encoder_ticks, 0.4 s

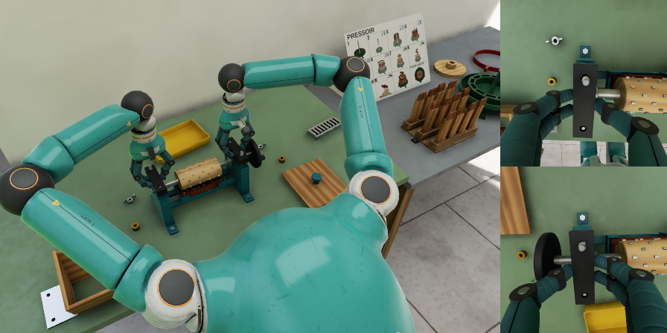R joints 140 62 -88 102 113 -89 -21, 494 -106 152, 0 0 -100, 0 100 0, 23, tips 0 -21 145, 12 19 147, -12 19 147. L joints 142 67 -92 104 -66 87 -27, 496 139 152, 0 0 -100, -3 -100 0, 22, tips 0 20 145, 12 -19 147, -12 -19 146. Torso joints 329. Base. Camera -280 277 921, 62 -35 -70, -49 -87 -1
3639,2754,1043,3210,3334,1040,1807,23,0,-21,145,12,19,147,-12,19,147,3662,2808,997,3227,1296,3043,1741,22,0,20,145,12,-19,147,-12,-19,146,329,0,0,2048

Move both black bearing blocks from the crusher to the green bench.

3691,2754,1064,3166,3379,977,1790,8,0,-4,138,12,5,142,-12,6,142,3711,2806,1019,3174,1338,3111,1717,8,0,-2,135,12,-1,139,-12,-3,140,329,0,0,2048
